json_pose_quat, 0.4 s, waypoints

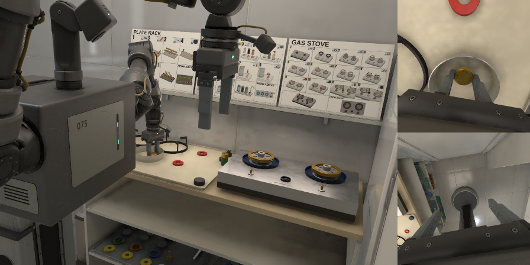R 450 -75 479, 0 0 -100, 0 -100 0, 110. L -94 719 29, 0 0 -100, -31 -95 0, 41. Base. Camera 620 -650 631, -32 90 -30, 94 35 5
{"right": {"position": [0.450, -0.075, 0.479], "rotation": [0.001, 1.000, 0.000, 0.000], "gripper": 0.110}, "left": {"position": [-0.094, 0.719, 0.029], "rotation": [0.000, 0.988, -0.156, 0.000], "gripper": 0.041}, "base": [0.000, 0.000, 0.000]}

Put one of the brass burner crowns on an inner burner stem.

{"right": {"position": [0.450, -0.077, 0.480], "rotation": [0.000, 1.000, 0.000, 0.000]}, "left": {"position": [-0.050, 0.718, 0.082], "rotation": [-0.001, 0.988, -0.156, -0.002], "gripper": 0.031}, "base": [0.001, 0.000, 0.000]}
